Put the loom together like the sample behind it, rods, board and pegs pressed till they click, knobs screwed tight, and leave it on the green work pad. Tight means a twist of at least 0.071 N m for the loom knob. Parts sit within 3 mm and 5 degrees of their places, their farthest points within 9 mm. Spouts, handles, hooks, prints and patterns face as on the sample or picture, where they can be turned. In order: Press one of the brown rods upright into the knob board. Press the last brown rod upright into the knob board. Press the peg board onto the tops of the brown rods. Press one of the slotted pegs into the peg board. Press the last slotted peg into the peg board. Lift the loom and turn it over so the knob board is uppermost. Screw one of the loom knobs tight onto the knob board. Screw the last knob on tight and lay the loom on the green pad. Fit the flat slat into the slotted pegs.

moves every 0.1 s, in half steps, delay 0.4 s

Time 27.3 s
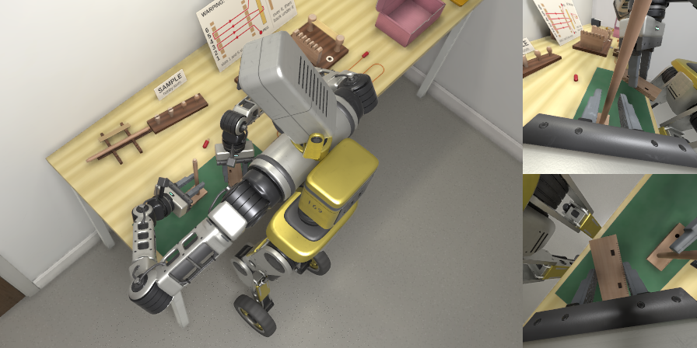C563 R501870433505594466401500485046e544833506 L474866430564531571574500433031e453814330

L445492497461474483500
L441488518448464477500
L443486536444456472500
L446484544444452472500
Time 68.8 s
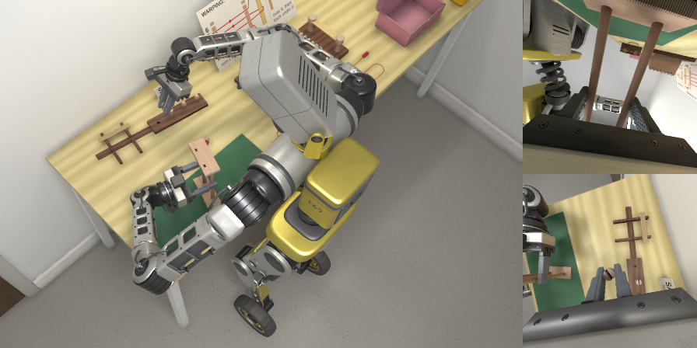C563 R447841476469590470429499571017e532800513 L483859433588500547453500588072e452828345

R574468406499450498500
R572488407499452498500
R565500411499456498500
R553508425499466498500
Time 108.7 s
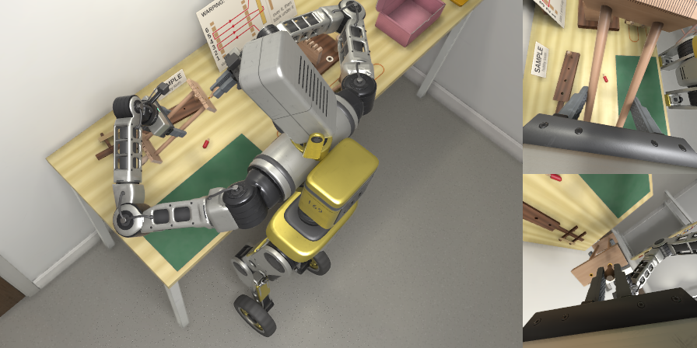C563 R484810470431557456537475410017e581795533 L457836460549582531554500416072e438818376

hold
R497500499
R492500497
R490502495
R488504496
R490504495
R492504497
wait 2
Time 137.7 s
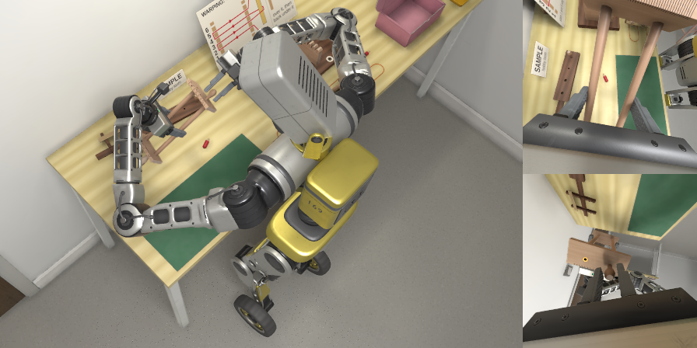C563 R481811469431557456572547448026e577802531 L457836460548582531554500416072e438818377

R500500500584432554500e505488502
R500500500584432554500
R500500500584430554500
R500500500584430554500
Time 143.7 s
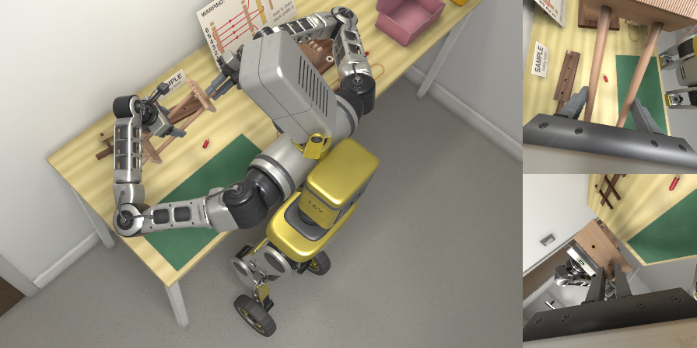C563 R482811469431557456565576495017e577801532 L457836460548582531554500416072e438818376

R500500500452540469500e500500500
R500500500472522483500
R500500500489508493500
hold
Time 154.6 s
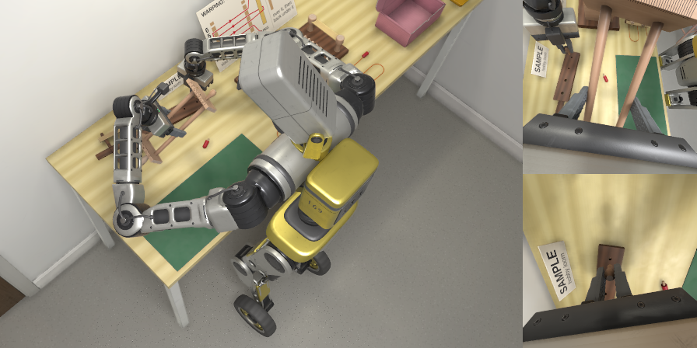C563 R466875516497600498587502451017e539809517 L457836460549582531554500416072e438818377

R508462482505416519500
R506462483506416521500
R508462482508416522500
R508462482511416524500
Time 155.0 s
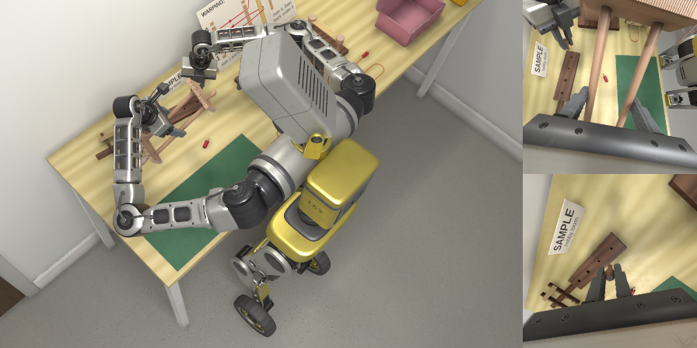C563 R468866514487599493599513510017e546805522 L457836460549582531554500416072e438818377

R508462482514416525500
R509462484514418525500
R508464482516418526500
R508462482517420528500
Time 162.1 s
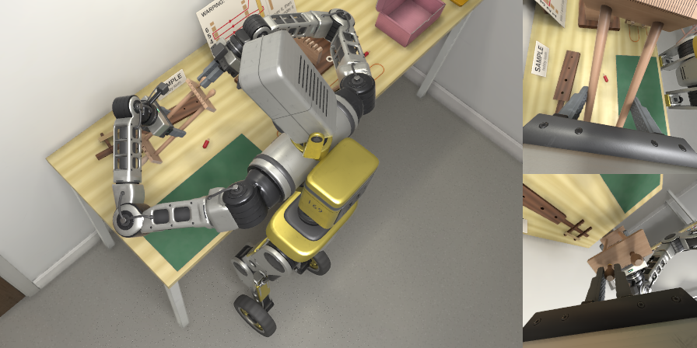C563 R475811479431557455537475411017e575803531 L457836460549582531555500416072e438818376

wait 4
R497502499483514489500
R497502499463530475500
R497502499441550462500
R499502496426562451500
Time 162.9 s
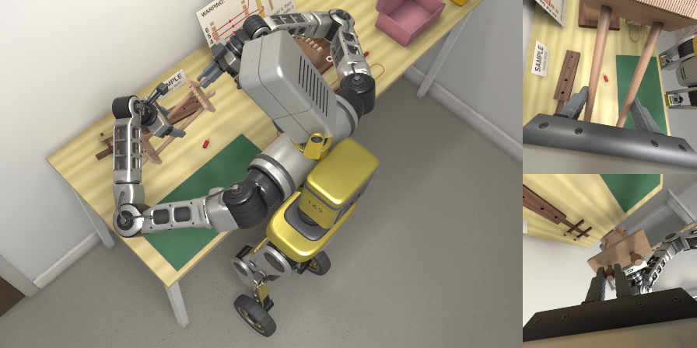C563 R475811479431557456537475410017e575803531 L457836460549582531555500416072e438818376

R499504496418568447500
R497504497416570446500
R497504497414570447500e498494501
R497502497414570447500
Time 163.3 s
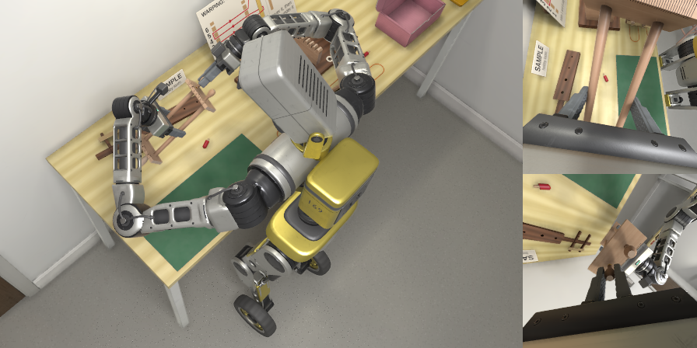C563 R474811479431557456505443418017e575803531 L457836460549582531555500416072e438818376

R499502496414570447500
R499500496414570447500
R497502497414570447500
R497502497414572447500
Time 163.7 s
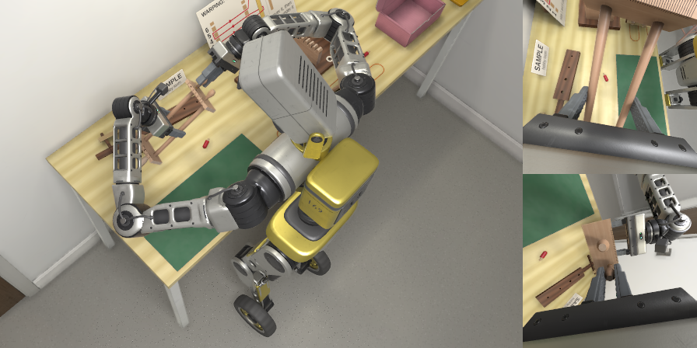C563 R474811479431558456447418476017e575803531 L457837460548582531555499416072e438818376

R497502497414572447500
R497500497416570446500
R497502497416570446500
R497502497414572447500
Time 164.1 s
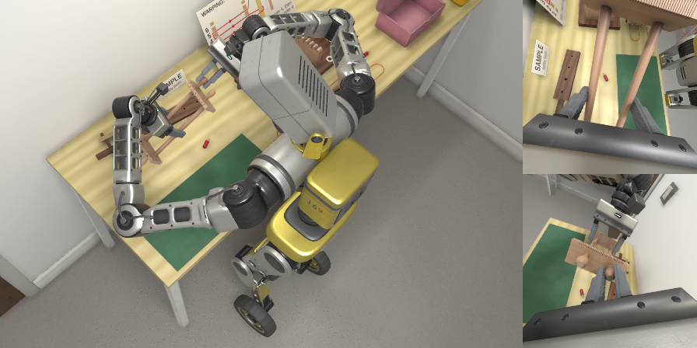C563 R474811479431557455428455553017e575803531 L457836460548582531555499416072e438818376

R499502496414572447500
R499502496416570446500e498494501
R499502496416570446500
R497502497414570447500
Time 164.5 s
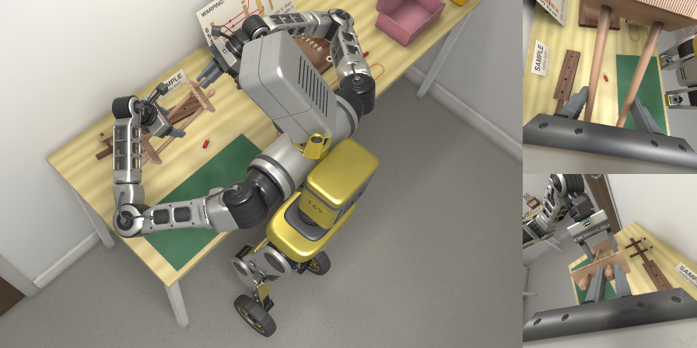C563 R474811479431557456463525590017e574803531 L457836460548582531555499416072e438818376

R499500498414570447500
R502500499414570447500
R504498500414570447500
R504496500414570447500
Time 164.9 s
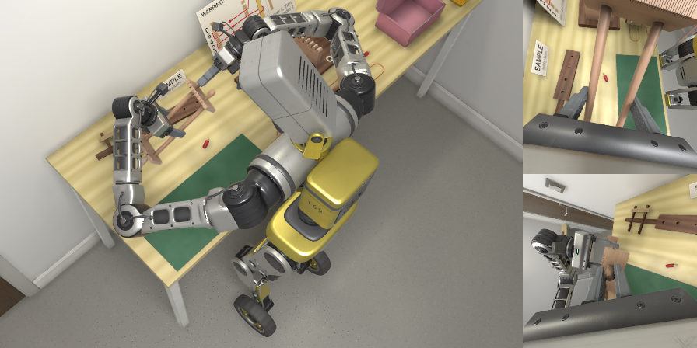C563 R474811479431558457526576559017e575802531 L457836460548582531555500416072e438818376

R503496503414570447500e507494502
R503496503417568450500
R503498503433556459500
R503498503452540469500
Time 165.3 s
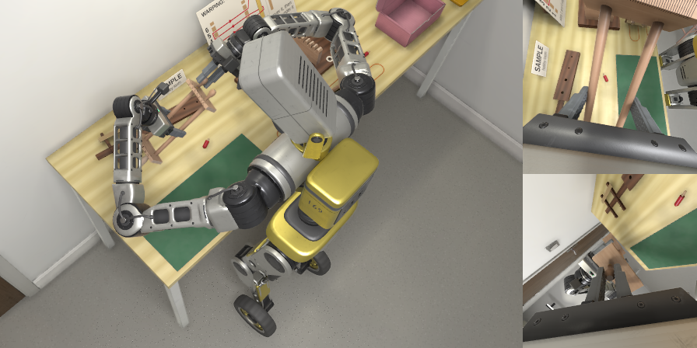C563 R475811479431558456569570484017e575803531 L457836460548582531554500416072e438818377

R503498503474522482500
hold
hold
R501498502501500502500
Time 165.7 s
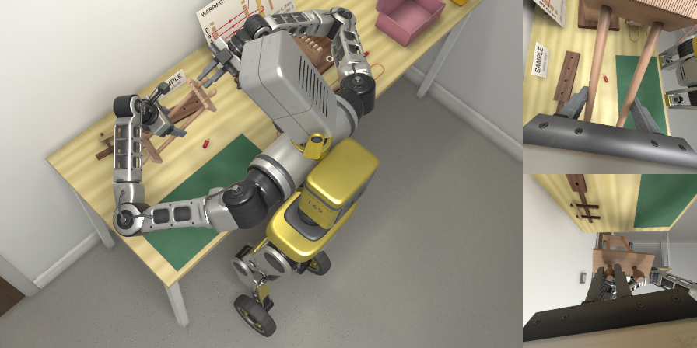C563 R475811479431557456565521427017e576802531 L458836460548582531554500416072e438818377

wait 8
R500502500517486511510
R497502499539470524509
R497502499559452538500
R500502500575438546500
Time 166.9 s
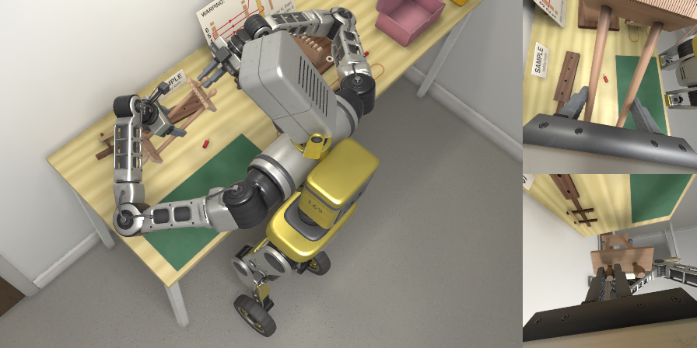C563 R475811479431557456561512421017e576802531 L458836460548582531554500416072e438818377

R500502500582432553500
R500500500584430554500
R500500500584430554500
R500500500584430554500e503496501
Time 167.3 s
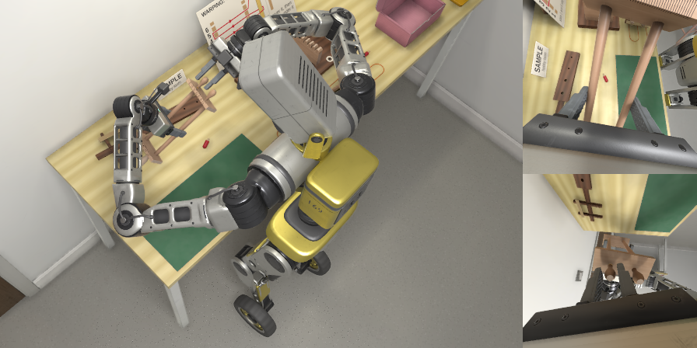C563 R475811479431557456570540442027e575802531 L457836460548582531554500416072e438818377

R500500500584430554500
R500500500584430554500
R500500500584430554500
R500500500582430554500
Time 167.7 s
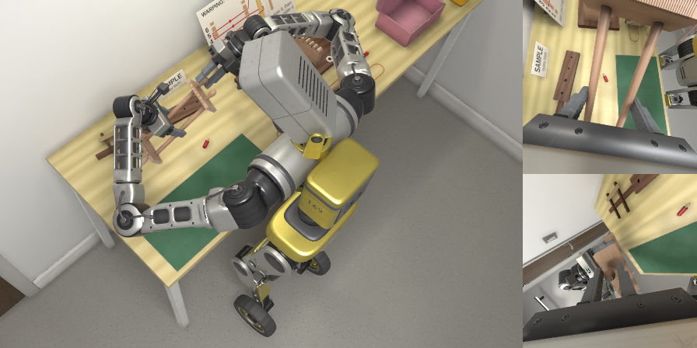C563 R475811479431557456557581516026e575803531 L457836460548582531554500416072e438818377

R500500500582432554500
R500500500584432554500
R500500500584430554500
R500500500584430554500
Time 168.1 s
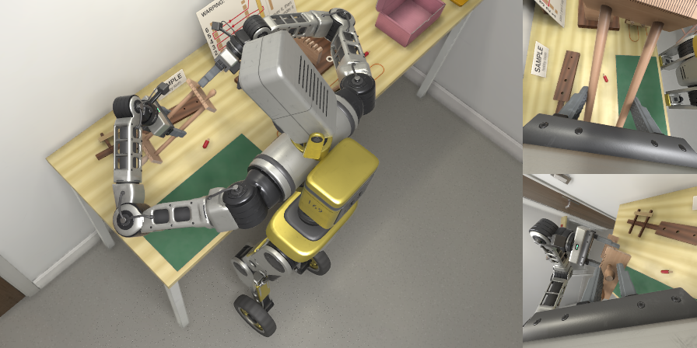C563 R475811479431557456500561579026e575803531 L457836460548582531554500416072e438818377

R500500500584430554500e501492502
R502498499584430554500
R500498500584430554500
R500500500584430554500
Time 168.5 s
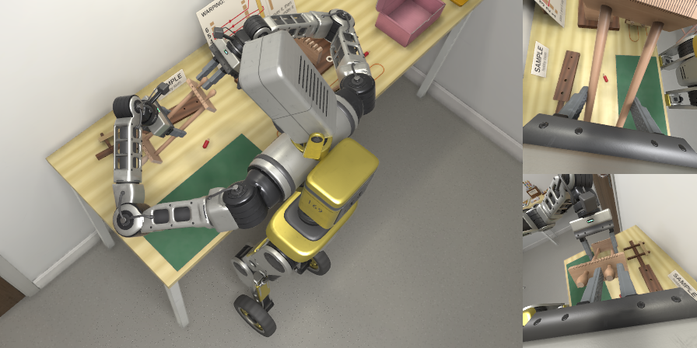C563 R475811479431557456444496583026e575804531 L457836460548582531554500416072e438818377

R500502500584430554500
R500500500581434551500
R500500500565446542500
R500500500545462530483
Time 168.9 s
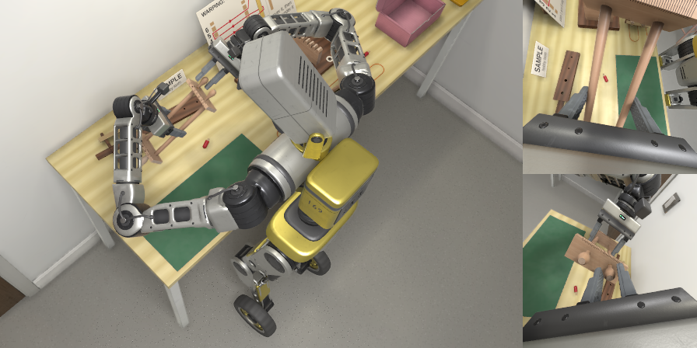C563 R475811479431557456429434524026e575803531 L457836460548582531554500416072e438818377

R500500500509492507500
R500500500475522484500
R500500500444546464500
R500500500424562452500
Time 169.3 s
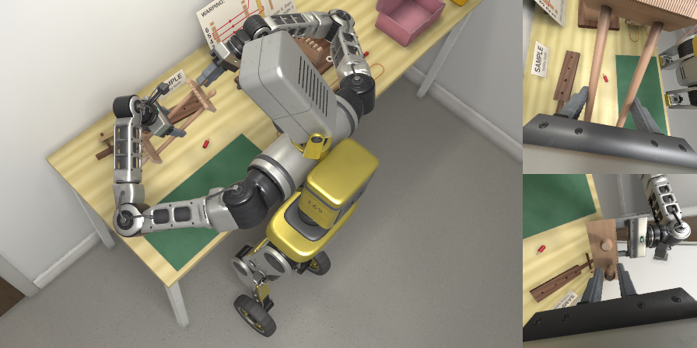C563 R475811479431557456463420454026e575804531 L457836460548582531554500416072e438818377

R500500500418568447500e503494501
R500498500416568446500
R500498500416570446500
R500500500416570446500
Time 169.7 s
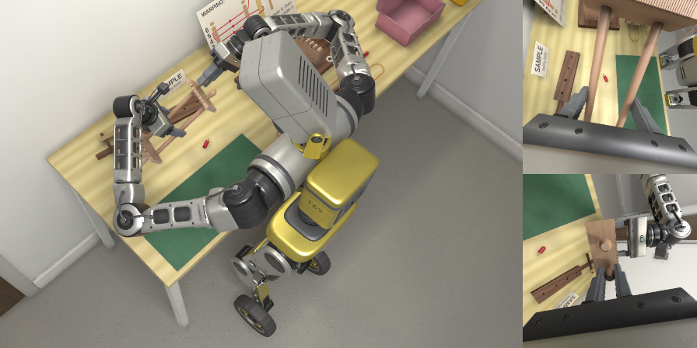C563 R475811479431557456452418469016e575804531 L457836460548582531554500416072e438818377

R500500500416570448500
R500500500416570448500
R500498500416570446500e501492502
R500498500416570446500
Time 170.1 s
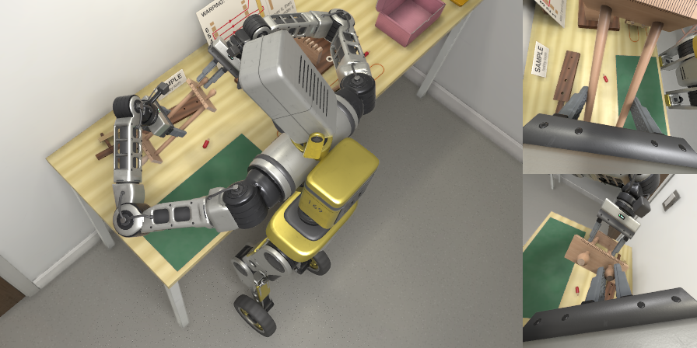C563 R475811479431557455427448545016e575803531 L457836460548582531554500416072e438818376

R500500500416570446500
R501500502416570448500
R501500502416570446500
R500498500416570446500
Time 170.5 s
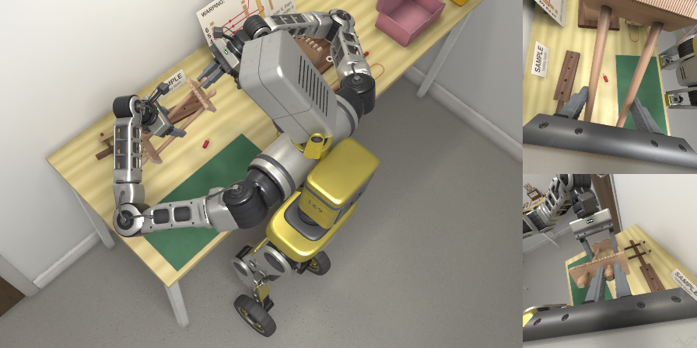C563 R475811479431557456457517589016e575803531 L457836460549582531554500416072e438818376

R500498500416570446500
R500500500416570446500
R500500500416570446500
R501500502416570448500e503490501
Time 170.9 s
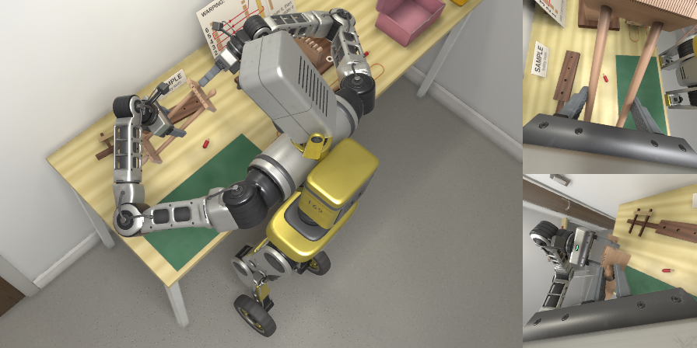C563 R475811479431557456518573565016e575803531 L457836460548582531554500416072e438818377

R501500502416570448500
R501498502419568449500
R500498500433556457500
R500498500452540469500
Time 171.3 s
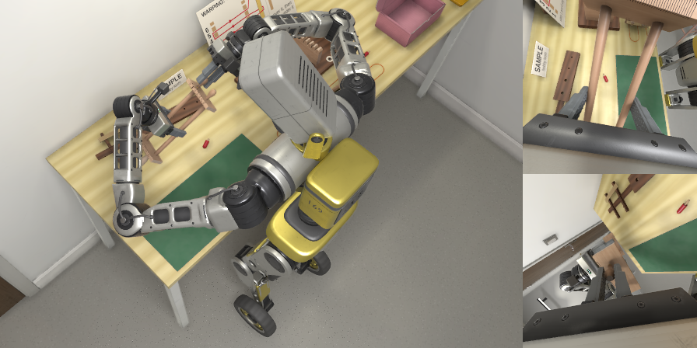C563 R475811479431557456566574493016e575803531 L457836460548582531554500416072e438818377

R500500500473522485500
hold
hold
hold
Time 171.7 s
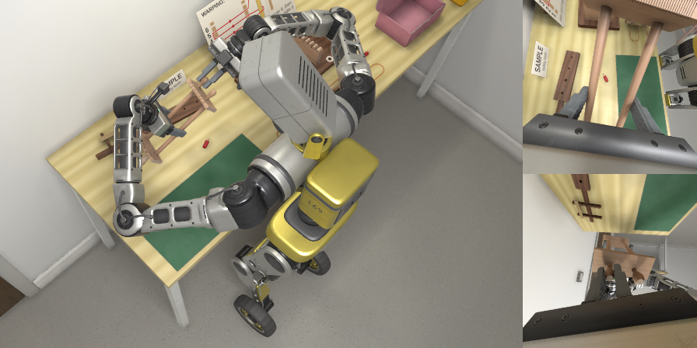C563 R475811479431558456566526430016e575802531 L457836460548582531554500416072e438818377

hold
hold
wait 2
R501500502517486511510
R501498502536470523509
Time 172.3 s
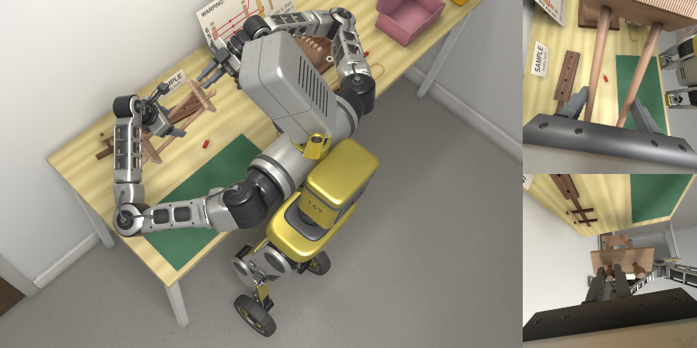C563 R475811479431557456561512421016e575802531 L457836460548582531554500416072e438818377

R500500500559452538500
R499500498576438548500
R501500497582432553500
R502500499584432554500
R500500500584430554500
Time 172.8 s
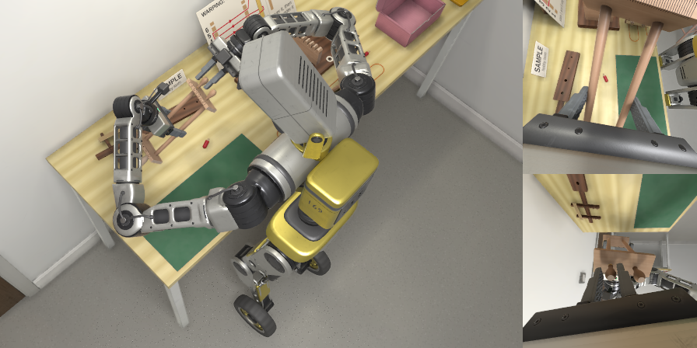C563 R475811479431557456569533435025e576802531 L457836460548582531554500416072e438818377

R500500500584430554500e500496500
R500500500584430554500
R500500500584432554500
R500500500584432554500
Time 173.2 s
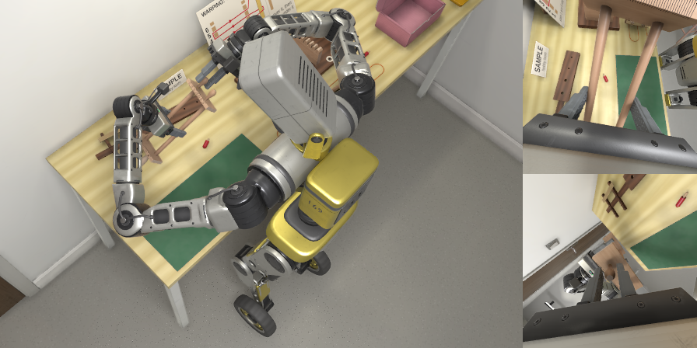C563 R475811479431557456561579506025e575803531 L457836460548582531554500416072e438818377

R500500500584430554500
R500500500584430554500
R500500500584430554500
R500500500584430554500
